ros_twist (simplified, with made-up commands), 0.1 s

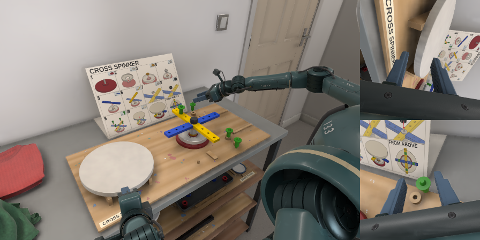R 726 -121 95, 74 44 -51, 51 -86 -1, 47. L 402 401 68, 88 -21 -44, 42 -10 90, 38. Base. Camera 2 531 588, 67 -51 -54, -59 -81 3

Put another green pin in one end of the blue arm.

right_twist: {linear: {x: 0.017, y: 0.010, z: -0.032}, angular: {x: 0.00, y: 0.00, z: 0.00}}
right_gripper: {position: 0.047}
left_twist: {linear: {x: 0.000, y: 0.000, z: 0.000}, angular: {x: 0.00, y: 0.00, z: 0.00}}
left_gripper: {position: 0.038}
cmd_vel: {linear: {x: 0.000, y: 0.000}, angular: {z: 0.00}}
